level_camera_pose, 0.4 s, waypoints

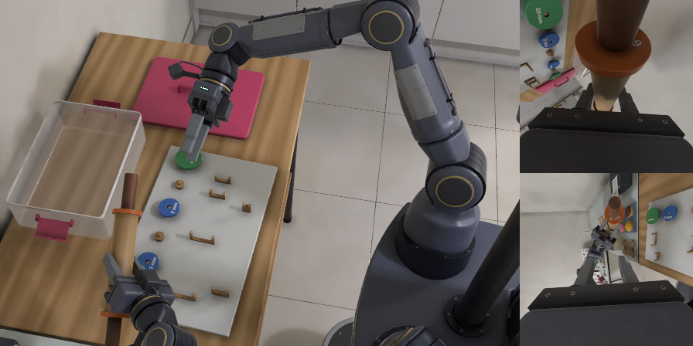R -125 989 754, -33 37 -87, 9 93 36, 44. L -252 1105 581, -50 26 83, -72 -65 -24, 43. Base. Camera 1303, 0 81 58, 100 0 0
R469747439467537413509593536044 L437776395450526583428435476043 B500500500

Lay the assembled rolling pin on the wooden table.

R469747438467537413509593536044 L425782395437538568424450458033
